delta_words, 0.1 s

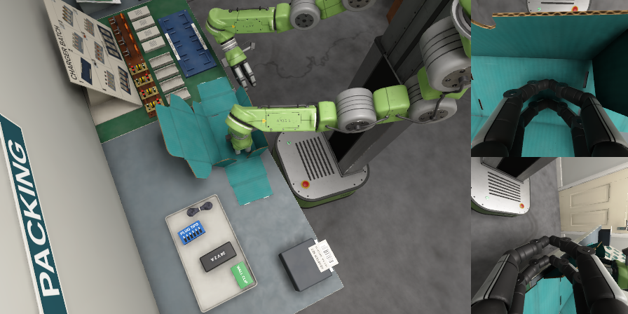R 35 1039 690, 44 63 -64, 21 -76 -61, 0, tips 18 -6 146, 18 6 147, -18 5 147, -18 -7 146. L -4 1050 447, -4 99 11, 33 12 -94, 0, tips 19 3 144, 18 -6 145, -18 -7 145, -18 2 145. Base. Camera 1886, -1 93 36, 100 2 0

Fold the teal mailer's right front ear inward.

R left 1 down 1 tipaway 0 open 1t500502498i500495498m500496498r500504498 L right 1 down 10 away 1 tipaway 0t500475484i500539472m500538473r500464473 B500500500
